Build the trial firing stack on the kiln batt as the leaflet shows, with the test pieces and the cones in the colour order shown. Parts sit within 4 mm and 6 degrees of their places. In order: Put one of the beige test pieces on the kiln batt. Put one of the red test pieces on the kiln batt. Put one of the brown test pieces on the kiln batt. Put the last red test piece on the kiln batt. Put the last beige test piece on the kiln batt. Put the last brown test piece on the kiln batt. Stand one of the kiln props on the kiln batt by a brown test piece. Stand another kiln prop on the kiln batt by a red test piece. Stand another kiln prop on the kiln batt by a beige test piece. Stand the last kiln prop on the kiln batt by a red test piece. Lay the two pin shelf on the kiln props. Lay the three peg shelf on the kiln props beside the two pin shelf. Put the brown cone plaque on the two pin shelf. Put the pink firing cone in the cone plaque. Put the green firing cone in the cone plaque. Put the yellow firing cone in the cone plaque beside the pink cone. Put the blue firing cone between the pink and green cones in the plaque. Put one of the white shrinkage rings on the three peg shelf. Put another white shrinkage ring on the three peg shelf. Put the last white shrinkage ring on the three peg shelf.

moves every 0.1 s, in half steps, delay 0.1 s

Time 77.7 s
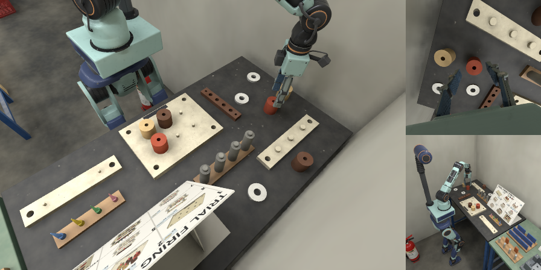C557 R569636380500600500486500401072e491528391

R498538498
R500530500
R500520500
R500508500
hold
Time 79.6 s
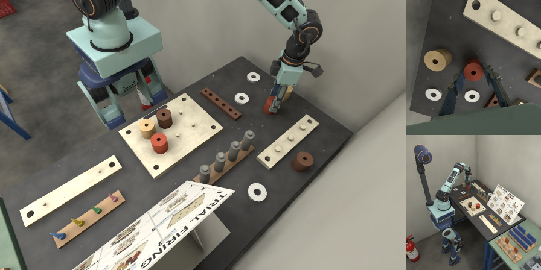C557 R569644380500600500486500401049e493532390

R448460494
R419464490502498500500
R401472488
R395480488500498502500
R394486490500496502500
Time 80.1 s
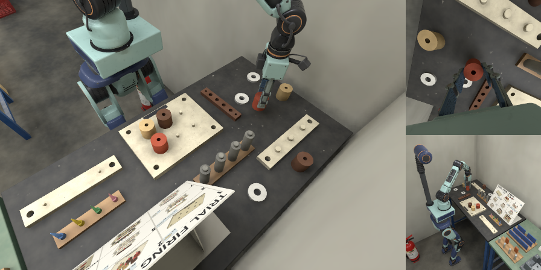C557 R553636378501600500486500401049e481517390

R393488487
R393490487502498502500
R395490488502498504500
R394490490500496504500
R396490490
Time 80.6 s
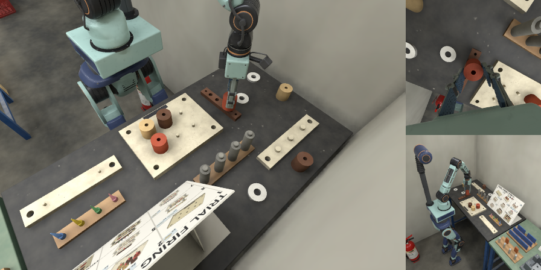C557 R524634375501600500489500401049e463503391

R395492488500498502500
R395492488502498502500
R397494488502498502500
R403498488500498502500
R425506491
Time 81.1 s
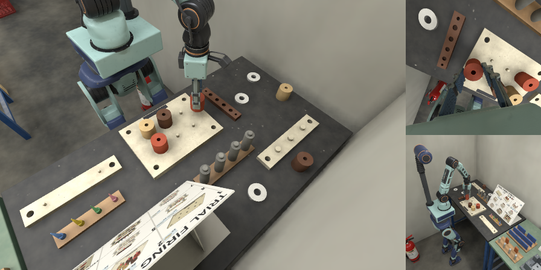C557 R495632371501600500492500400049e445494396

R448510494
R476506497
hold
hold
hold
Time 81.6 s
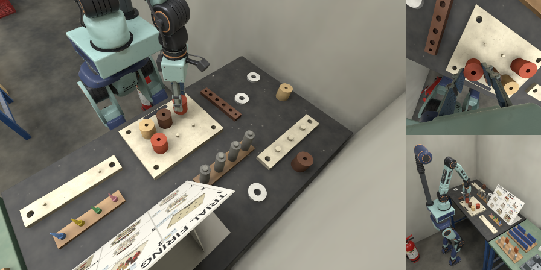C557 R483633370500600500492500400049e441492397

R500500500
R500504498
R498506496
R500508498
R500508500
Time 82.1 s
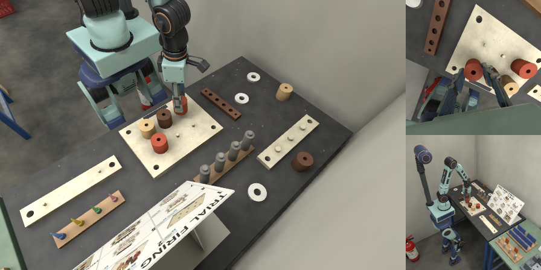C557 R483634370500600500492500400049e441493396

R500508500
R500508500
R498508500
R498508500
R500508500
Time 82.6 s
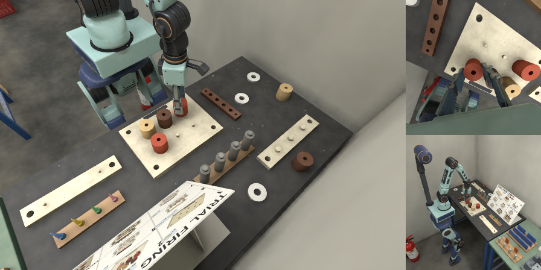C557 R483637370500600500492500400049e443494395

R500508500
R500508500
R500508500
hold
hold
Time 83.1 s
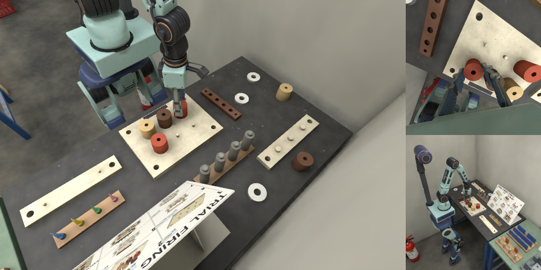C557 R483639370500600500492500400049e444495393

R500502500500500500514
R500502500500500500512
hold
hold
hold
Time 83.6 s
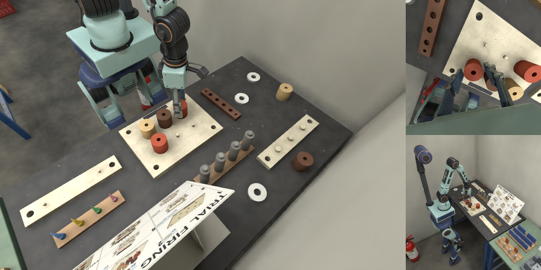C557 R483639370500600500492500400061e444495393

hold
R500480500
R504456500
R523436507
R549432514502504500500
R578452521502508500500
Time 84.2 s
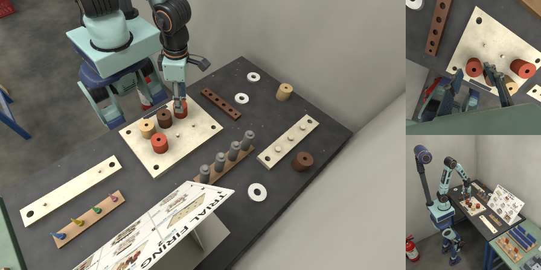C557 R485631370500600499492499400061e440492399

R595478527500512500511
R607496531500514500500e552520472
R609504531502516500500e560526469
R607508529502516500500
R605510529500514498500
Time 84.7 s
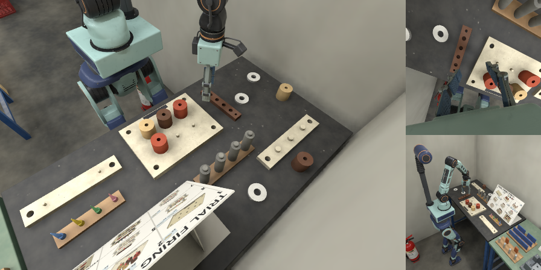C557 R510625377499600500481500402072e450495396

R609510531500516498500
R607510531500516498500
R607510529498516498500
R605510529498514498500
R605510529500514498500
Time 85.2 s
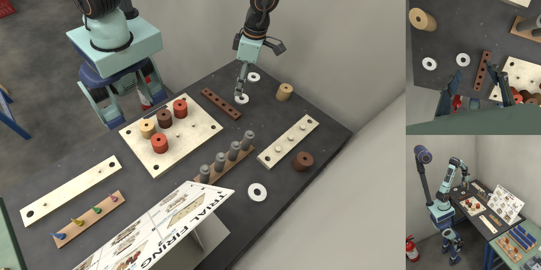C557 R539627385499600500467500406072e470506394

R607510529500516498500
R607510531500516498500
R605512531498514498500
R605514529498512498500
R599518528500510498500
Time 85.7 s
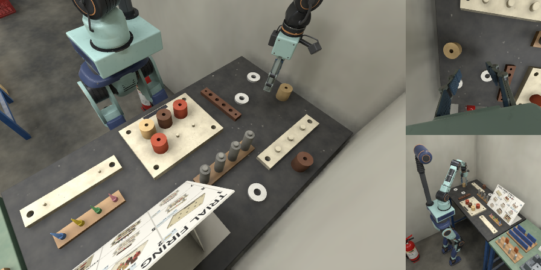C557 R568630393499600500454500411072e490523398

R576520521500506496500
R549520512
R524510505
hold
hold
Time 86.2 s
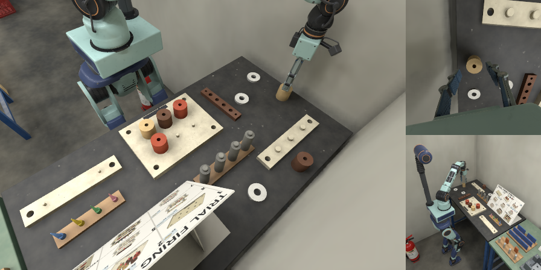C557 R585634398499600500449500414072e502540402

hold
hold
R498514498
R496530496
R496540496
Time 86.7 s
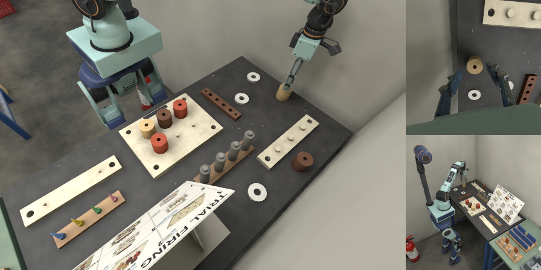C557 R585635398500600500449500414072e501539402

R498538498500502500500
R500530498
R500520500
R500510500
hold
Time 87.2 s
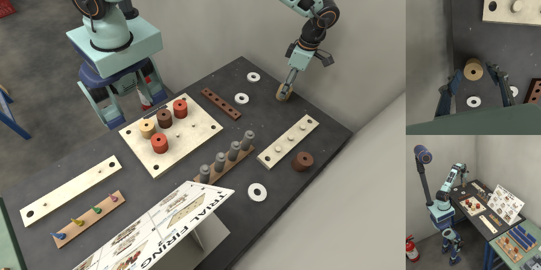C557 R585644397500600500449500414072e503543402

hold
R500500500500500500460
R500500500500500500460
R500500500500500500460
R500500500500500500460
R500500500500500500460
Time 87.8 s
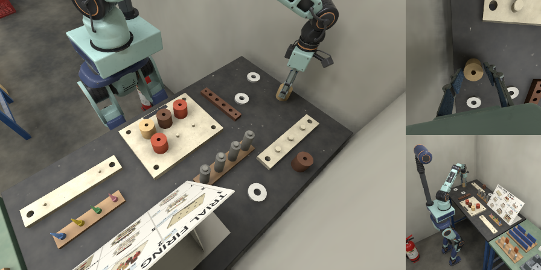C557 R585644397500600500449500414053e503543402

R500500500500500500490
R500500500500500500490
R500500500500500500490
hold
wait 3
R493484495
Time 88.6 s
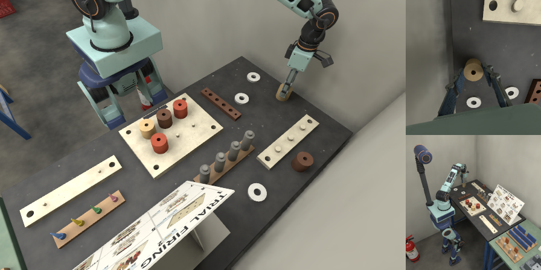C557 R585644397500600500449500414049e503543402

R479468487
R449458472500496500500
R420464460500492500500
R403474450500490500500e434420460
R399482450502486502500
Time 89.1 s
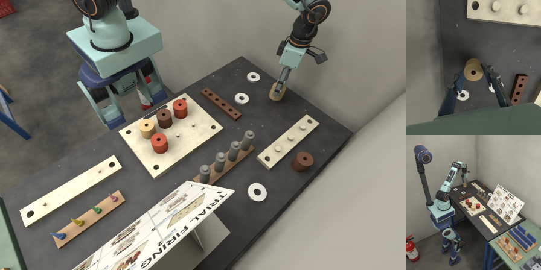C557 R572637391501600500452500412049e495530398

R399488450502484502500
R401490450500486502500
R399492450500486502500
R399492450500486502500
R401492450500486502500
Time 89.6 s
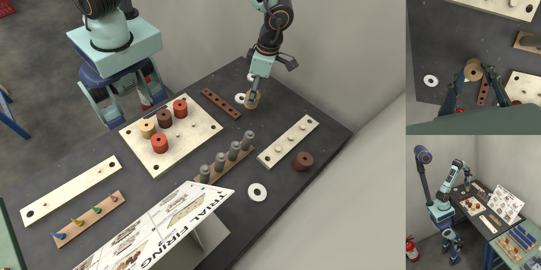C557 R545634377501600500465501406049e477513389

R401492450500486504500
R399492448500486504500
R401492448500486502500
R401492450500484502500
R401492450500484502500
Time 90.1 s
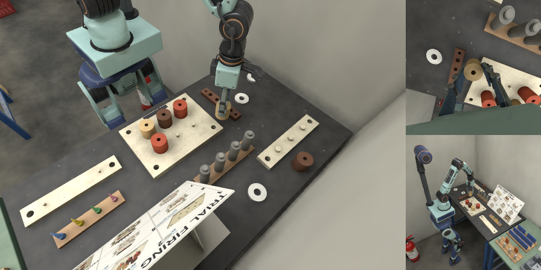C557 R518633363501600500478500402049e459504385

R401494450500486502500
R399494448500486500500
R401496450500488500500
R405500453500490502500
R426508463
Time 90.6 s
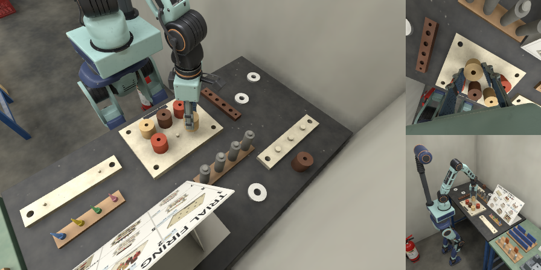C557 R491632349501600500491500400049e443498384

R452512476
R477508489
hold
hold
hold
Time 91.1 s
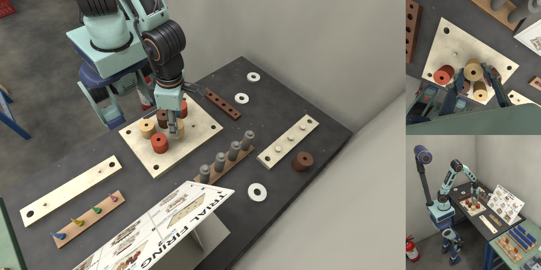C557 R482634345500600500492500400049e439498383

hold
R502502498
R502506498
R502510500
R500510500
R500510500
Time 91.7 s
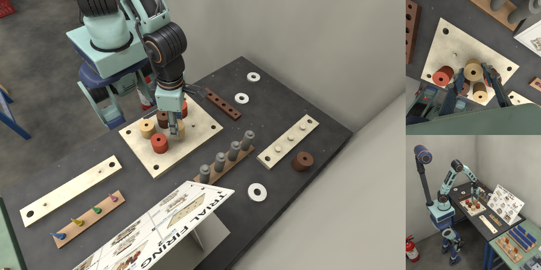C557 R482635345500600500492500400049e439499382

R500510500
R500510502
R500510502
R500508500
R500508498
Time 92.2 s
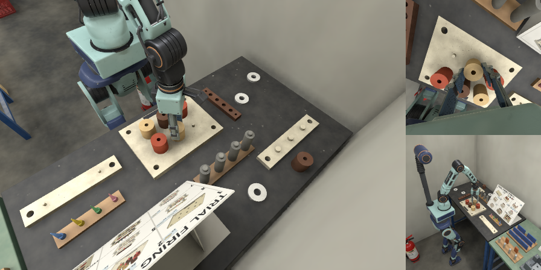C557 R482638345500600500492500400049e441500380

hold
R500502500
hold
hold
R500500500
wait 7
R500500500500500500515
R500500500500500500512
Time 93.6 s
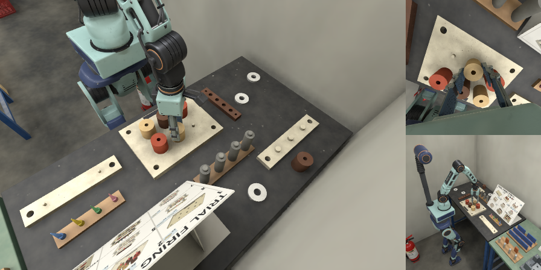C557 R482639345500600500492500400049e441500379

hold
hold
hold
hold
R500478500
R504454498
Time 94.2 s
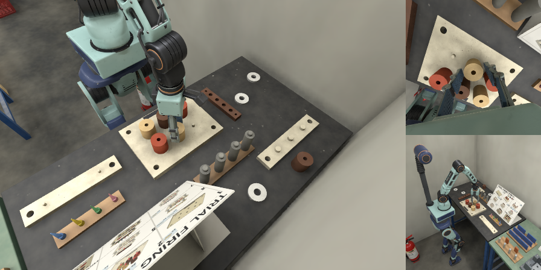C557 R482639345500600500492500400061e441500379

R519430496
R539420493500500498500
R568434484500502496500
R593458477501502494511
R610482475501502492500
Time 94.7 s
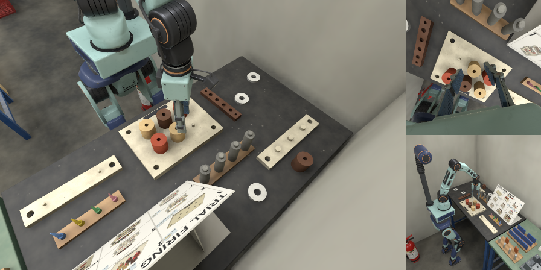C557 R491622343502600500491500400061e439496386

R614496473499502492500
R612504475499502492500
R612506475497504490500
R612508473497504490500
R612508473497502490500
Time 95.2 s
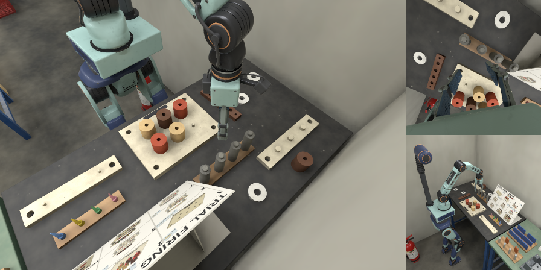C557 R520620336508600500489500401072e452505377

R610508473497502490500
R612508473497504490500
R612508473497504490500
R610508473497502490500
R610512473497502490500
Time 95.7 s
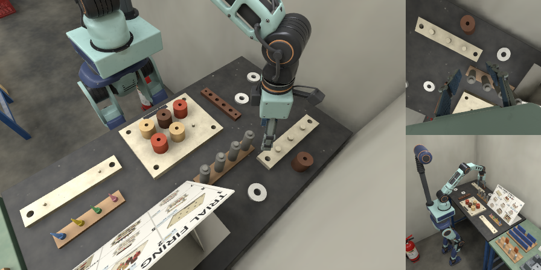C557 R550622329516599498486500401072e468520369

R610518475497502490500
R604530476497502492500
R593542477497502492500
R562548483497502494500
R533546490
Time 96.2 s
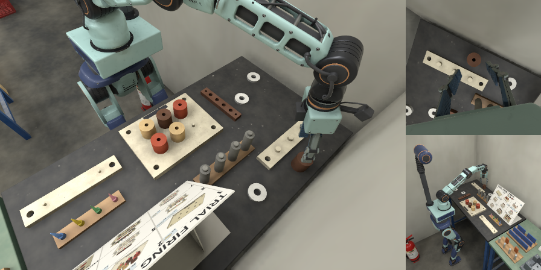C557 R578628323522597497484501401072e487547367

R513526495
R504510498
hold
hold
R498516498
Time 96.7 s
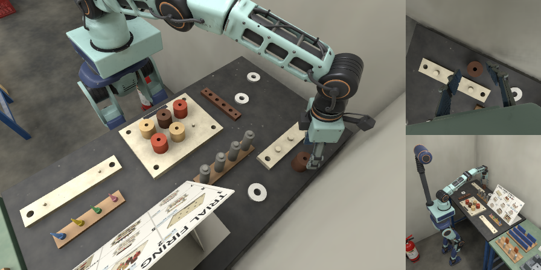C557 R583634322524597496484500401072e491555368

R498530496
R498540498
R498538500
R500530500
R500518498
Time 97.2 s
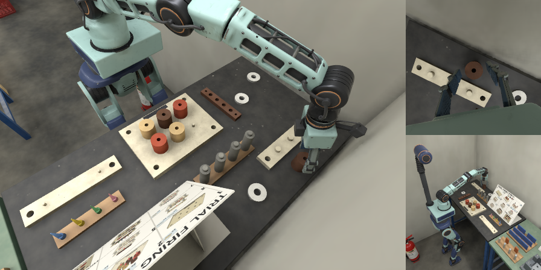C557 R582642321524597496484500401072e491558367

R500510500
hold
hold
R500500500500500500460
R500502500500500500460
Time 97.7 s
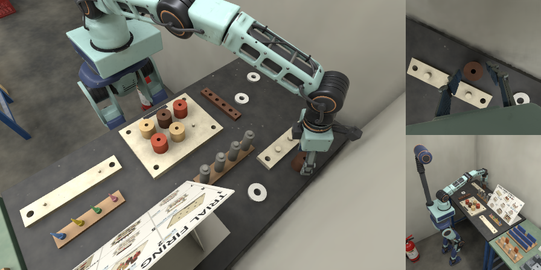C557 R582644321524597496484500401072e491559367

R500502500500500500460
R500500500500500500460
R500500500500500500460
R500500500500500500490
R500500500500500500490
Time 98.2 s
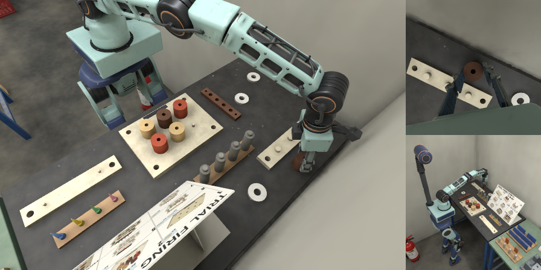C557 R582644321524597496484500401049e491559367

R500500500500500500490
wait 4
R500480500
R498456500
R492424503
R481406508
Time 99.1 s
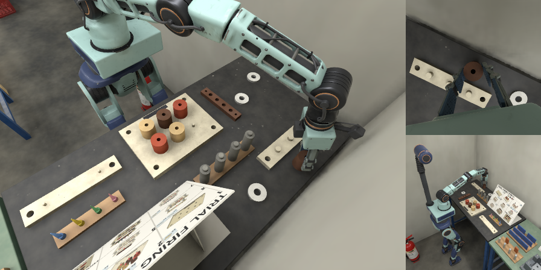C557 R582640321524597496484500401049e491557367

R464402514500498500500
R445410522
R426430530502496500500
R413448534e418396508
R405470539
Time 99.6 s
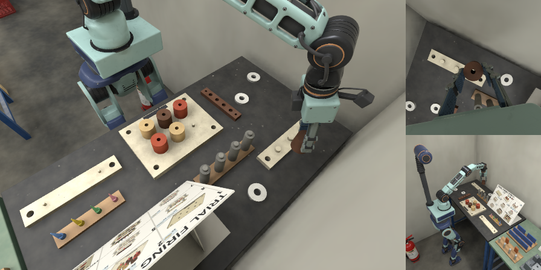C557 R571618326525597496486499401049e478531369

R403484541502498502500
R398492542502496502500
R399494540
R401494539502498502500
R403494539502498502500
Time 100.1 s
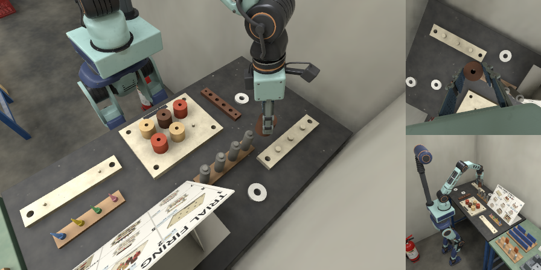C557 R544613337525597496488499401049e456508376

R403494541502496502500
R401496541
R401500541502498500500
R401508541502498500500
R405524537502496502500
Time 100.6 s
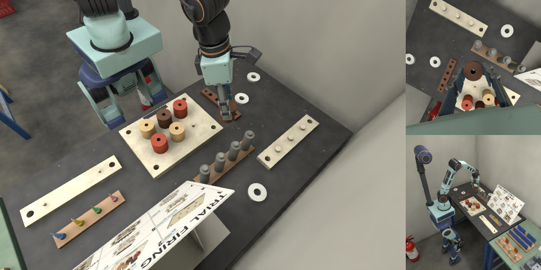C557 R517613347525597497490499401049e439495389

R413542536
R432564528
R449578520
R471572511500498502500
R488550503
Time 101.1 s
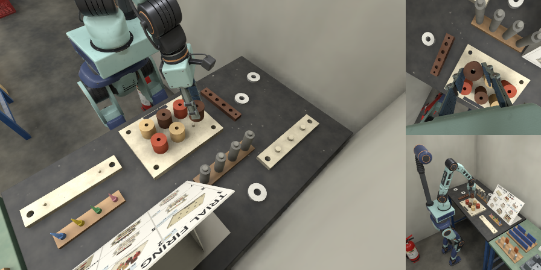C557 R496627356525597498492500400049e433493392

R498526502
hold
hold
hold
hold
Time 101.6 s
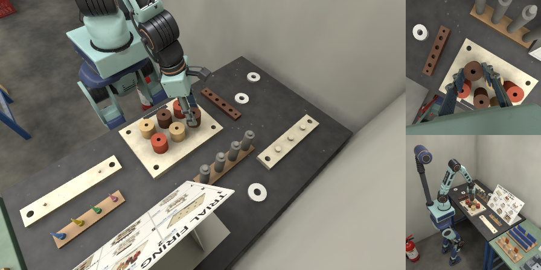C557 R495634356524597498492500400049e435495387

R498502500
R498506500
R498510500
R500508500
R500508500
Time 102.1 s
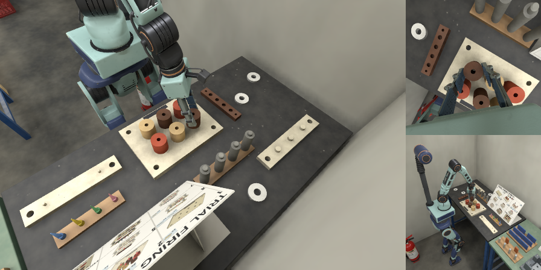C557 R494635356524597498493500400049e435496386

R500508500
R500508500
R500508500
R500508500
R500508500
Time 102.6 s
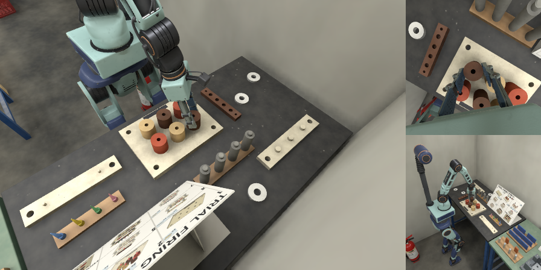C557 R495638356524597498492500400049e436497384

R498508500
R498508500
R500504500
hold
hold
R500502500500500500515
